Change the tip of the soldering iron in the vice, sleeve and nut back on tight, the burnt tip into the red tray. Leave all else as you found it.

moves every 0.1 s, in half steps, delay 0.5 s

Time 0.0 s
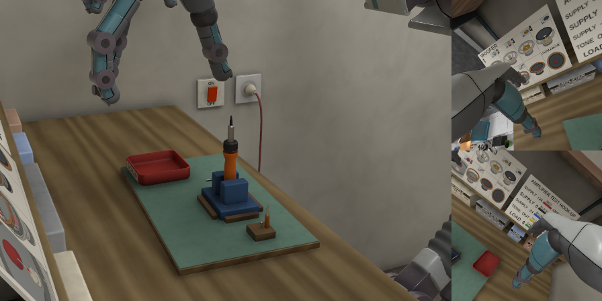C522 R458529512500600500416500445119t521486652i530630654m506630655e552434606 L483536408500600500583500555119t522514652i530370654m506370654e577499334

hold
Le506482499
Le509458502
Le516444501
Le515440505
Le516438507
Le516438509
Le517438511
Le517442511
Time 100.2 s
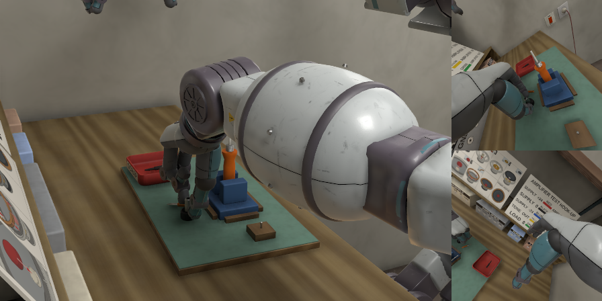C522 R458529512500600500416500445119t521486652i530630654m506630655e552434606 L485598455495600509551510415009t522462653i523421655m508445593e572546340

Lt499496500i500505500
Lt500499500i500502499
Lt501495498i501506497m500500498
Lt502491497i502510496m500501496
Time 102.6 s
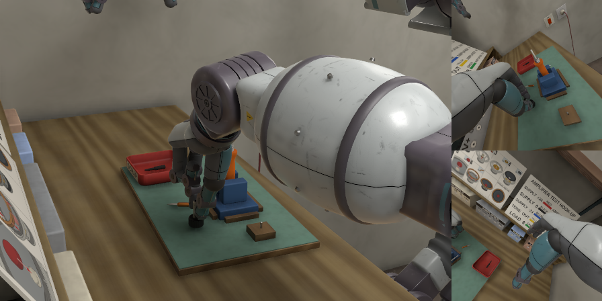C522 R458529512500600499416499445119t521486652i530630654m506630655e552434606 L490595446494599509551510415000t522455653i524430655m509445582e580544335

hold
hold
L500504500
L500510500
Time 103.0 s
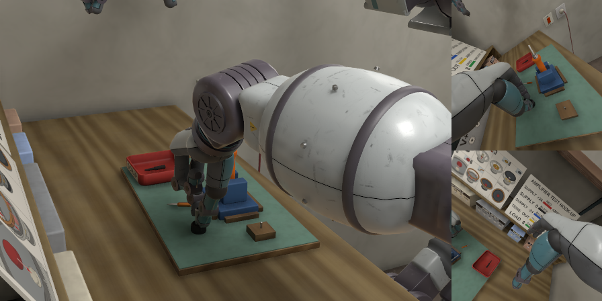C522 R458529512500600500416500445119t521486652i530630654m506630655e552434606 L490597445495599509551510415000t522455653i524430655m509445582e581545334

L500512500
L500512500
L500500500t501495499
Li501505499m500500499
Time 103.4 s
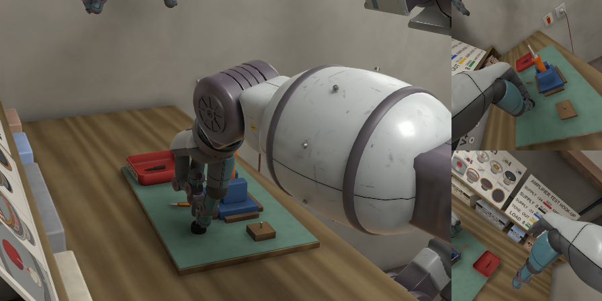C522 R458529512500600500416500445119t521486652i530630654m506630655e552434606 L490597445495599509551510415000t522455653i524430655m509445582e581545334

hold
Lt501495498
L500500500i501506498m500500499
hold
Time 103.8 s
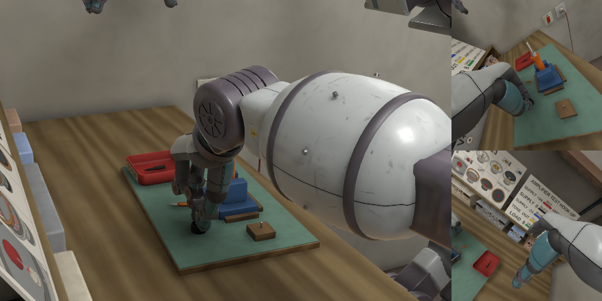C522 R458529512500600500416500445119t521486652i530630654m506630655e552434606 L490599445495599509551510415000t522455653i524429655m509445582e581546334

Lt501496499i500504499
Lt501497499i500502499
Lt500499500i500501500
L500500500500498500500t500501500i501500500
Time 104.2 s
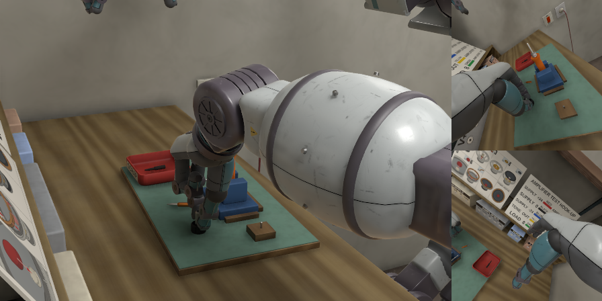C522 R458529512500600500416500445119t521486652i530630654m506630655e552434606 L490598445495599509551510415000t522455653i525429655m509445581e581546334

Li500499500
Lt500501500
Lt500501500i499499500
L500498500t500504500i499496500
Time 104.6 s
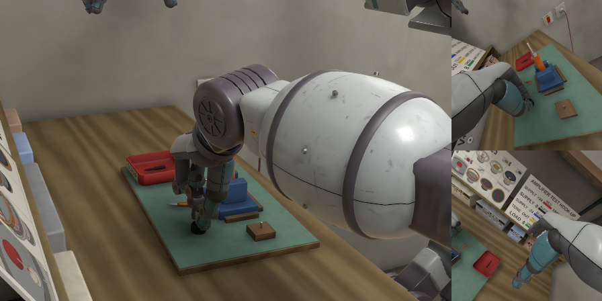C522 R458529512500600500416500445119t521486652i530630654m506630655e552434606 L490598445495600509551510415000t522455653i524429655m509445580e581546334

L500494500t500509500i499491500m500500502
L500486500t500510500i499490500m500503505
L500478500t500506500m500501509
L500468500m500499506
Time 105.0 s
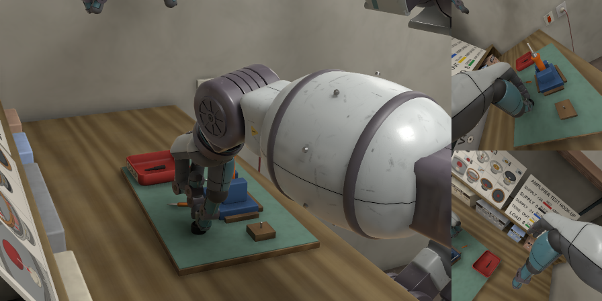C522 R458529512500600500416500445119t521486652i530630654m506630655e552434606 L490598445495600509552510415000t521457653i524428655m509445580e581546334

L500454500m500500504
L500450500m500500503
L500462500m500500503
L500480500m500500503e497482497
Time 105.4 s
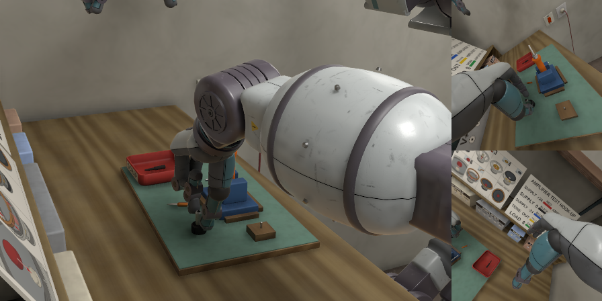C522 R458529512500600500416500445119t521486652i530630654m506630655e552434606 L490596445495599509552510415013t521466653i523419655m509447584e581545334

L500492500m500499502
hold
hold
hold
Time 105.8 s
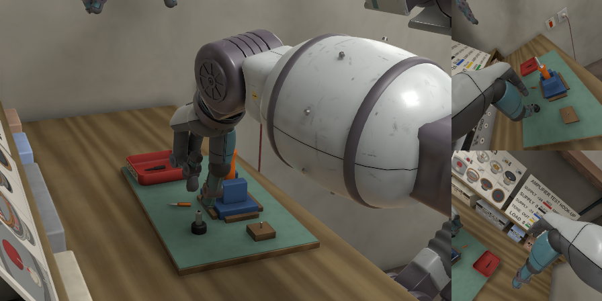C522 R458529512500600500416500445119t521486652i530630654m506630655e552434606 L490587445495599509552510415015t521467653i523417655m509446590e581541333

Lt500500501i500499500
Lt500507502i499490502
Lt500522503i498476502
Lt501532501i499463499
Lt501534498i500466496
Lt500526496i500479496
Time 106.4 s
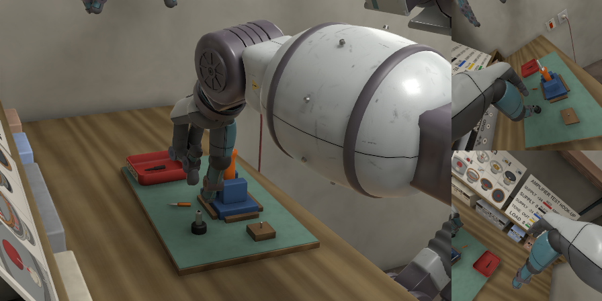C522 R458529512500600500416500445119t521486652i530630654m506630655e552434606 L490585445495599509552510415015t521467653i523417655m509445593e580539333

hold
hold
hold
Lt500501500
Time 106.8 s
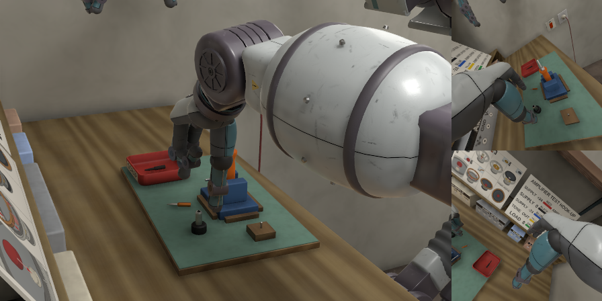C522 R458529512500600500416500445119t521486652i530630654m506630655e552434606 L490585445495599509552510415058t522493656i521385656m509445593e580539333

Lt500494501i500503501
L497500505498506500500t500490501i500506501
L496500509498510498500t500487501i500509501
L495500513498512498500t500489500i500509500
L492498518498512498500i500507499
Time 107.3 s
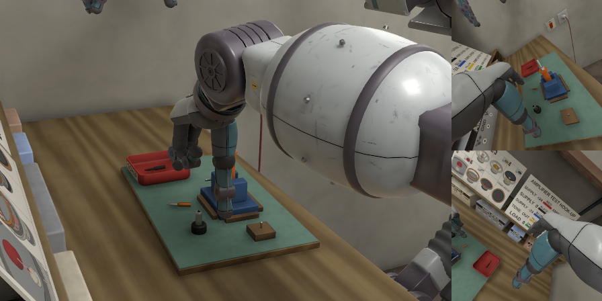C522 R458529512500600500416500445119t521486652i530630654m506630655e552434606 L490585445495599509552510415084t521513652i521371653m509445593e580539333

L490498522498512498500t500498498
L489500525498512500500t500499498i500505499
L489500527500512500500t500495500i500507500
L489500525498510498500t500492500i500509495
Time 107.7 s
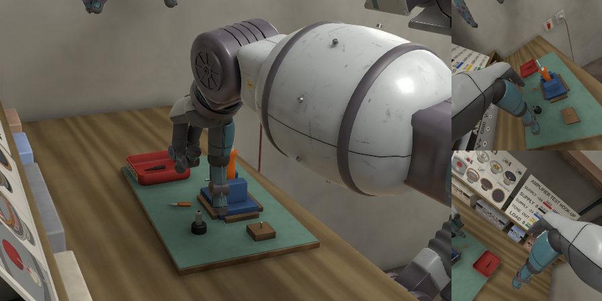C522 R458529512500600500416500445119t521486652i530630654m506630655e552434606 L490585445495600508550509414075t521507653i521378655m509445593e579539334

L489500525498510498500t500492499i501510490
L489500527498512500500t501490492i502509485
L489502527498512500500t502489484i502509486e472494522
L491504524498512498500t502490482i502509491
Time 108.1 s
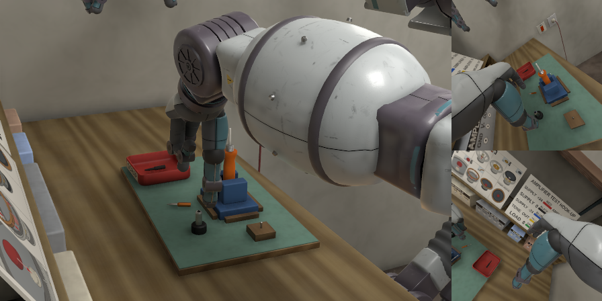C522 R458529512500600500416500445119t521486652i530630654m506630655e552434606 L488585450497600507541507409060t521497653i522389655m509445593e573539338

L490506522498512498500t502493488i502509496
L491510524498512500500t500493495i501509499
L490514522498510500500t500492499i501505500
L492518520498510498500t500491500i501505500
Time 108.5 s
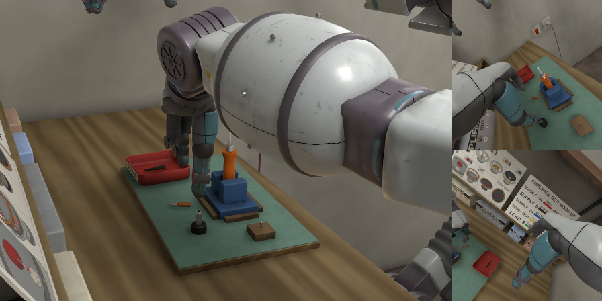C522 R458529512500600500416500445119t521486652i530630654m506630655e552433606 L486585455498600506533506406042t522486651i523403644m509445593e567539343

L493522514498512498500i500504500
L496522511498512500500t500498500i500503500
L497522507498510500500t500499499
L499518504498512500500t500498499
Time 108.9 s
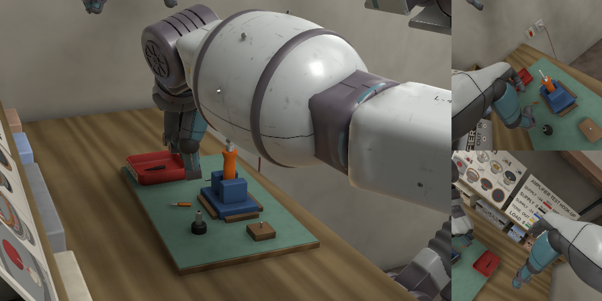C522 R458529512500600500416500445119t521486652i530630654m506630655e552433606 L484587461499600504524504403024t524474634i525415635m509445593e561539348

L498514502498512500500
L498508502498512500500i500503499m500500499
L500504500498510500500i500501500m499500500e490494508
L500502500498510500500i500501500
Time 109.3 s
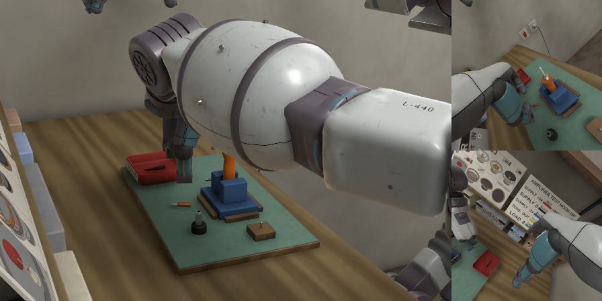C522 R458529512500600500416500445119t521486652i530630654m506630655e552433606 L482591464500600502516502401013t524466634i526420635m509445593e557542352

Lt500499500i500499500m500500501
hold
Li500499500
hold
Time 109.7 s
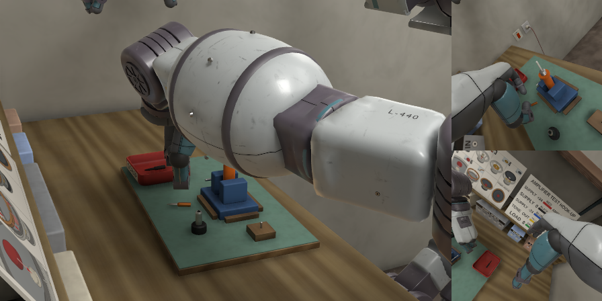C522 R458529512500600500416500445119t521486652i530630654m506630655e552433606 L482594465500600501507501400010t524464633i526421635m509445592e555544355

hold
hold
hold
hold
L500508500
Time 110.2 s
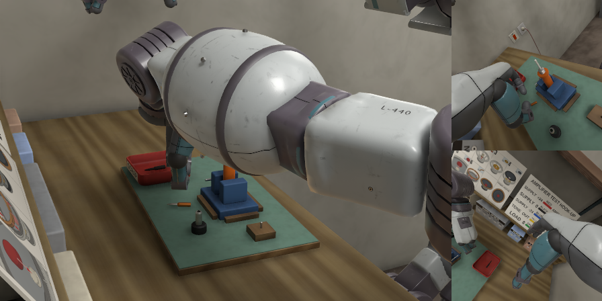C522 R458529512500600500416500445119t521486652i530630654m506630655e552433606 L482594465500600500503500400009t524463633i526421635m509445593e554543356

L498516498500502500500
L498526498
L500532500500502500500
L500530500498504500500
L500522500
L500512500500502500500
L500506500
hold
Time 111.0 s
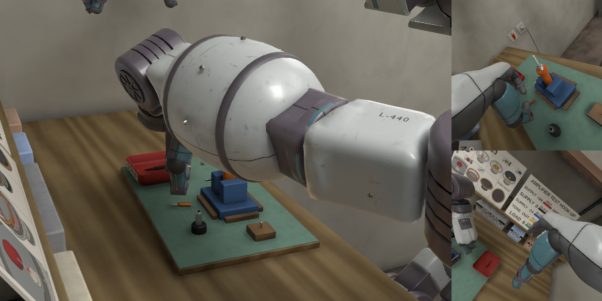C522 R458529512500600500416500445119t521486652i530630654m506630655e552433606 L482597464500600500502500400009t524463633i526421635m509445593e554545356

hold
L500502500
L500506500
L500508500
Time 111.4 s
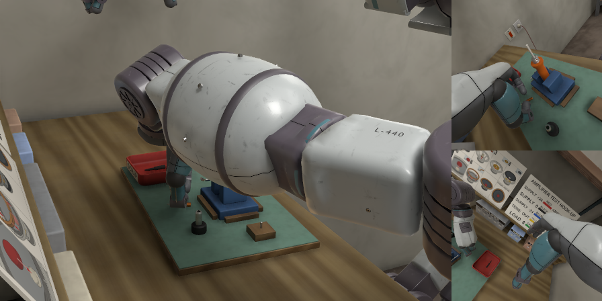C522 R458529512500600500416500445119t521486652i530630654m506630655e552433606 L482603464500600500500500400009t524463633i526421635m509445593e554548357

L500510500
L500510500e498498500
L500512500
L500510500
L500510500
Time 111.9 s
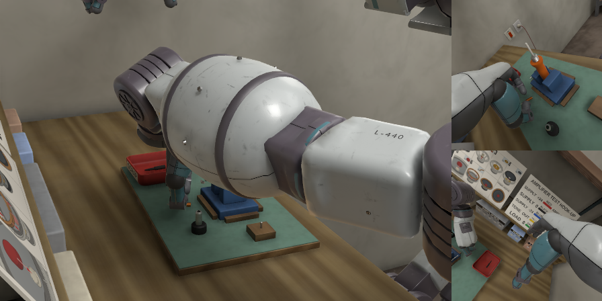C522 R458529512500600500416500445119t521486652i530630654m506630655e552433606 L482603464500600500500500400009t524463633i526421635m509445593e554548357

L500510500
L500500500
hold
Li500499501
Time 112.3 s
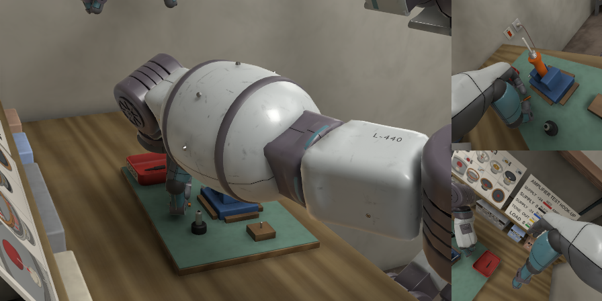C522 R458529512500600500416500445119t521486652i530630654m506630655e552434606 L482605464500600500500500400009t524463633i526421635m509445593e554548358

hold
hold
Li499499501
Lt500497501i500502501
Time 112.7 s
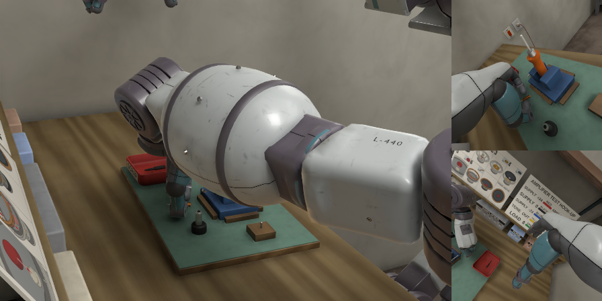C522 R458529512500600500416499445119t521486652i530630654m506630655e552434606 L482606464500600500500500400009t524463633i526422634m509445593e554549358

Lt500495500i500504500
Lt500496500i501505500
L500502498t500497500i501505500
Lt500498500i501505500
Lt500497500i500505500
Lt500497500i500505500
L500500500t500496500i500504500
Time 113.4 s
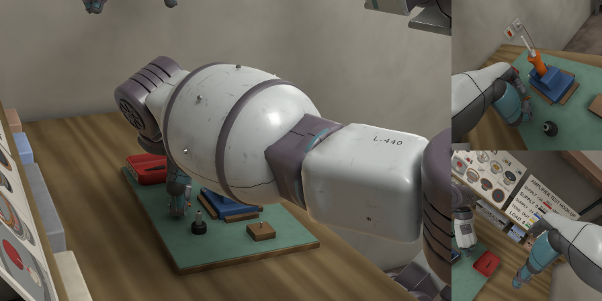C522 R458529512500600500416500445119t521486652i530630654m506630655e552434606 L482606465500600500500500400006t524460633i526422635m509445593e554549358

Lt500496500i501504500
Lt500496500i501504500
L500502500t500500499i500501500
Lt500499498i500502498m500500498
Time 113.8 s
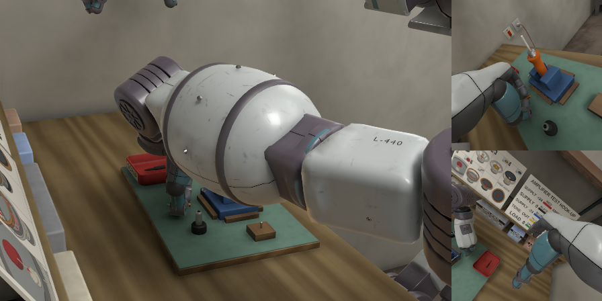C522 R458529512500600500416500445119t521486652i530630654m506630655e552434606 L482606464500600500500500400000t524457633i527429635m509445593e555549358

Lt500498498i500503498m500501496
Lt501496498
Li501504499m500500496
Lm500500496
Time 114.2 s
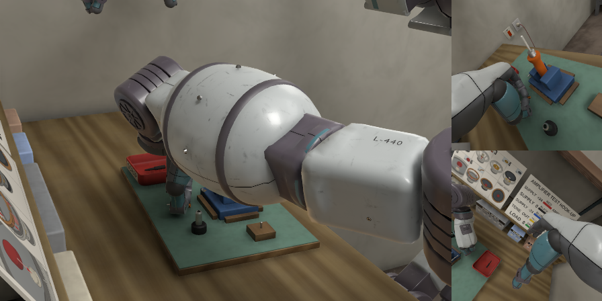C522 R458529512500600500416500445119t521486652i530630654m506630655e552434606 L482606464500600500500500400000t524453634i528432636m509445593e554549358

Lm500500496
L500500500m500500496
L500496500
L500492500m500500496
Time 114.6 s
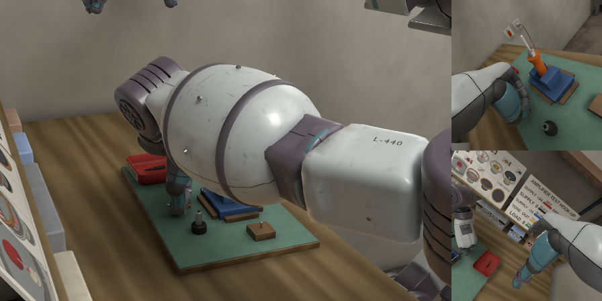C522 R458529512500600500416500445119t521486652i530630654m506630655e552434606 L482606464500600500500500400000t524454633i528433635m509446590e555549358

L500488500
L500484500i500503498m500500497
L500484500t500496499m500499498
L500482500
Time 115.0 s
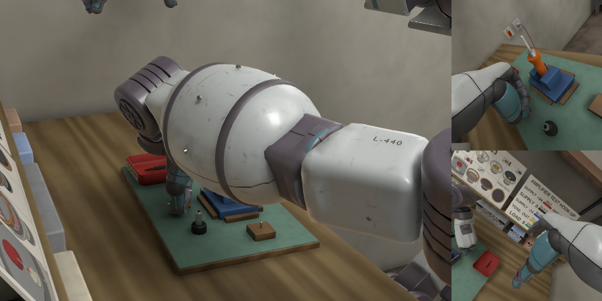C522 R458529512500600500416500445119t521486652i530630654m506630655e552434606 L482606464500600500500500400000t524454633i528433635m509446585e554549358

L500480500
L500474500
L500472500
L500474500
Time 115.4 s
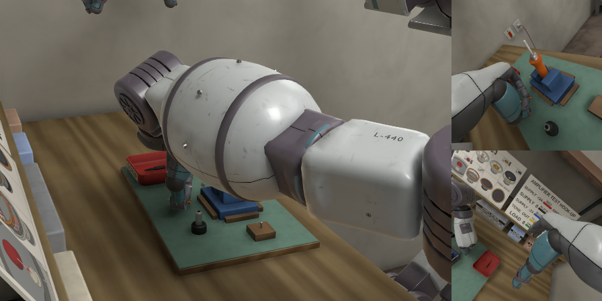C522 R458529512500600500416500445119t521486652i530630654m506630655e552434606 L482604464500600500500500400000t524454633i528433636m509446581e554548357

L500484500
L500492500e498488498
hold
hold
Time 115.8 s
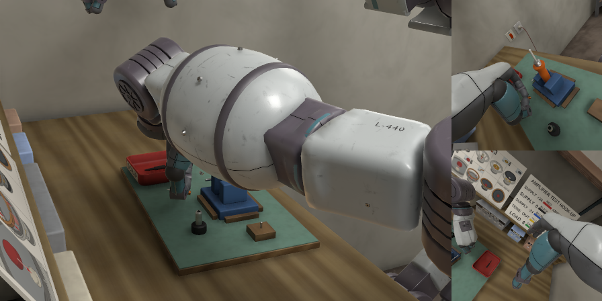C522 R458529512500600500416500445119t521486652i530630654m506630655e552434606 L482600464500600500500500400000t524453633i527433636m509445579e554546357

L500500500
hold
hold
hold
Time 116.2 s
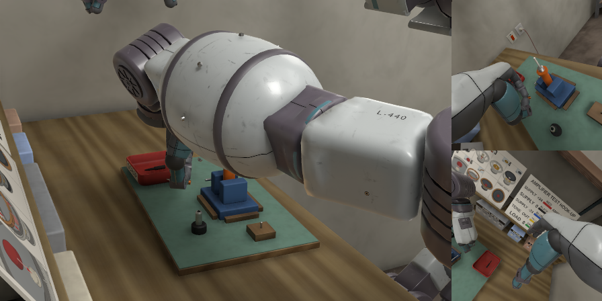C522 R458529512500600500416500445119t521486652i530630654m506630655e552434606 L482595464500600500500500400000t524453633i527433636m509445579e553544357

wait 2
L500496500
L500490500
L500484500
L500480500
L500474500
L500470500
L500468500
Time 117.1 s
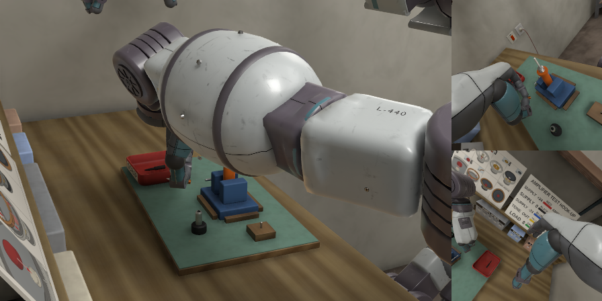C522 R458529512500600500416500445119t521486652i530630654m506630655e552434606 L482595464500600500500500400000t524453633i527433636m509445579e553543356

L500466500500502500500
L502464502500506508500e500478492
L504464501500510518500e509480484
L506464501502512526500e516484478
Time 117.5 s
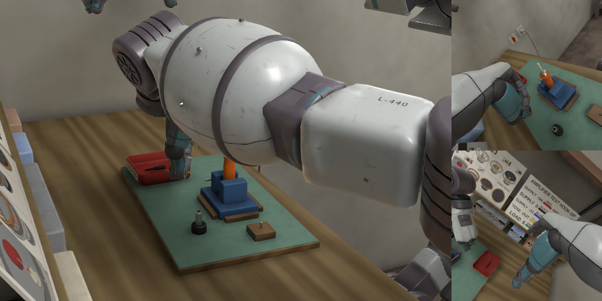C522 R458529512500600500416500445119t521486652i530630654m506630655e552434606 L482590464500600500500500400000t524453633i527433636m509445579e553541356

L506464501502514530500
L506464501505514532500t501497499i501504497m500499499
L504464501505516532500
L506464499505516532500
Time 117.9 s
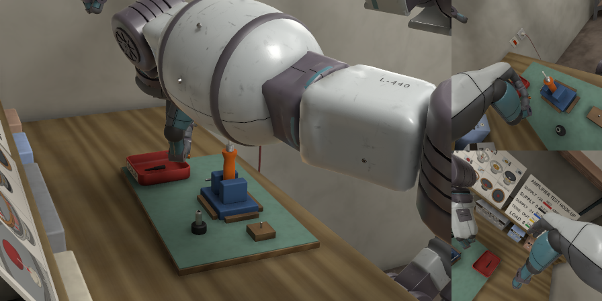C522 R458529512500600500416500445119t521486652i530630654m506630655e552434606 L482583464497600500498500400000t524453633i527433636m509445579e552537356

L506464501506514529500
L508466500508514529500
L510466500509516531500e531510475
L516470499509516531500
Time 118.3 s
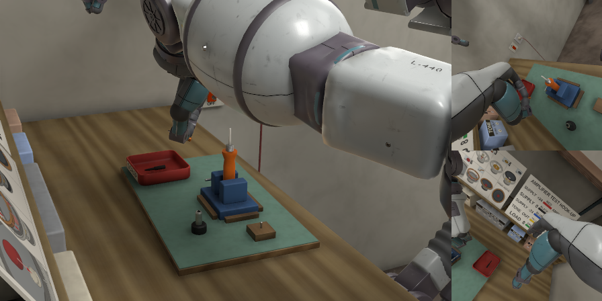C522 R458529512500600499416500445119t521486652i530630654m506630655e552434606 L482575465476597503488500401000t524453633i527433635m509445579e556535351

L523474501511514530500
L531480502511514530500
L535486503510514528500
L537492502512516528500
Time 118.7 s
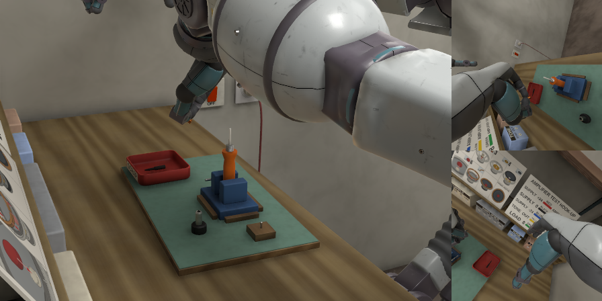C522 R458529512500600499416500445119t521486652i530630654m506630655e552434606 L482567465455589511477500403000t525453633i528433635m509444578e562537346

L537498502515516530500
L537506502515514530500
L535510501514514528500e558554485
L531518502516516527500e561560489
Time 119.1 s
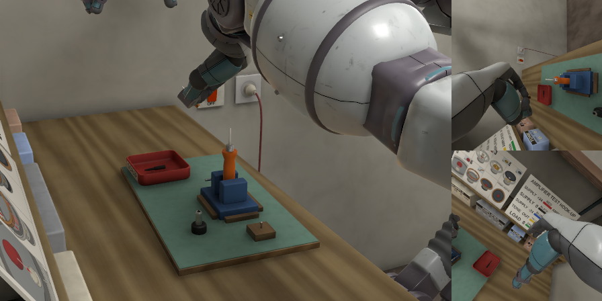C522 R458529512500600499416500445119t521486652i530630654m506630655e552434606 L486560466438575522466500406000t525453633i528433635m509444578e570541341

L527524500518516527500
L518526498518516527500
L511524496518514527500
L505522497518514527500
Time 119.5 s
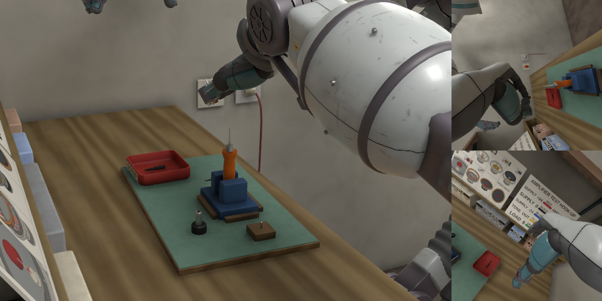C522 R458529512500600499416499445119t521486652i530630654m506630655e552434606 L494559467426557536456500410000t525453633i528433635m509444578e582552336

L503516497518514525500
L502510498512510518500
L500506498506504509500
hold
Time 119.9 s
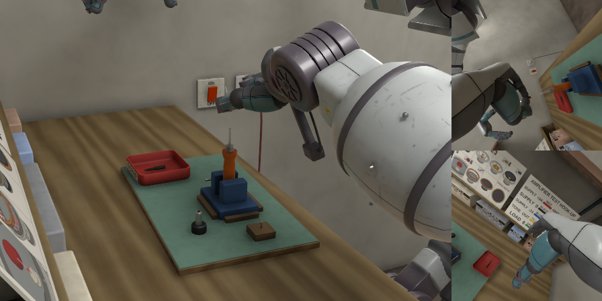C522 R458529512500600499416499445119t521486652i530630654m506630655e552434606 L500562468422537551446500416000t525453633i528433635m509444578e595566336

hold
hold
hold
hold
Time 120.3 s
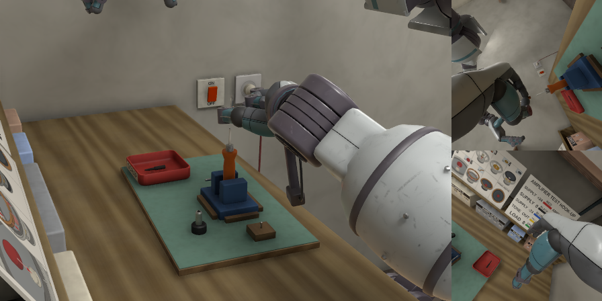C522 R458529512500600499416499445119t521486652i530630654m506630655e552434606 L501565468423517561438500422000t525453633i528433635m509444578e604583342

hold
L500508500e502498500
L500516500e504502501
L498516500e505506503
L498510500e503506503
Le500502502
